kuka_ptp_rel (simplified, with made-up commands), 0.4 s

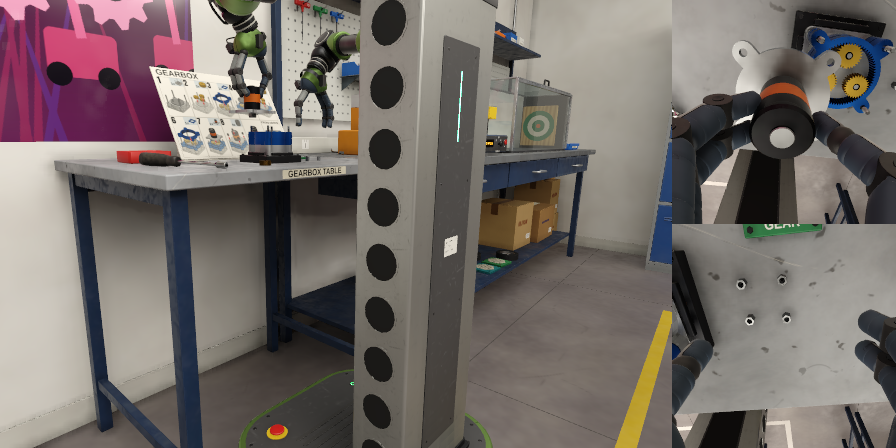R joints 16 -4 100 40 -105 81, 421 -246 964, 0 0 -100, 1 -100 0, 102, tips 0 -60 145, 12 59 147, -12 59 147. L joints -27 -1 108 34 -86 124, 411 -14 1034, -1 1 -100, 5 -100 -1, 33, tips 0 26 145, 12 -24 146, -12 -25 146. Torso joints 827. Base. Camera -521 670 918, 67 -72 -20, -73 -68 1

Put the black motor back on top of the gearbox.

R: PTP_REL {A1 -0.04, A2 -0.09, A3 0.14, A4 -0.01, A5 0.01, A6 0.05}
R: GRIP(102.3)
L: PTP_REL {A1 -5.29, A2 4.05, A3 -5.49, A4 -1.58, A5 3.77, A6 3.17}
L: GRIP(18.0)
